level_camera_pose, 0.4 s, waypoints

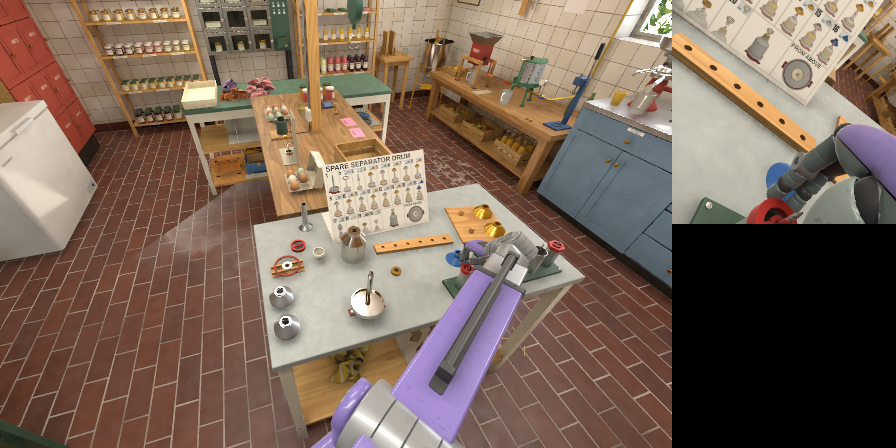R 413 723 602, 1 100 0, -11 0 99, 33, tips 14 20 121, 24 68 123, 6 68 123, -7 29 65, -17 31 57. Base. Camera 833, 0 67 74, 100 0 0
R603681400501600500489500599033t500500500i500500500m500500500r500500500l500500500 B500500500

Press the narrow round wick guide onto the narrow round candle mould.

R603681400501600500489500599051t501492500i500511500m500512500r499501506l500499507
